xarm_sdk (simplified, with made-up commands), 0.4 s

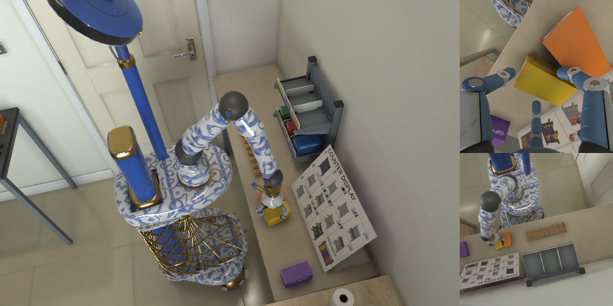R 329 -230 875, 0 -1 -100, 100 9 0, 77, tips 0 -46 147, 40 23 146, -40 23 146. Base. Camera 43 -899 2217, 12 60 -79, 95 -29 -8
arm.set_servo_cartesian([329.4, -230.2, 875.2, 179.8, 0.3, 95.4])
arm.set_gripper_position(458)
arm.move_thumb(0.0, -46.4, 146.6)
arm.move_index(39.9, 23.0, 146.1)
arm.move_middle(-40.2, 23.2, 146.1)
base.move(0.0, 0.0, 0.0)

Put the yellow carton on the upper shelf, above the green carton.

arm.set_servo_cartesian([329.0, -225.5, 871.2, 179.8, 0.3, 95.4])
arm.set_gripper_position(534)
arm.move_thumb(0.0, -52.1, 146.6)
arm.move_index(45.9, 26.9, 147.0)
arm.move_middle(-44.6, 25.9, 146.6)
base.move(0.1, -0.1, 0.0)
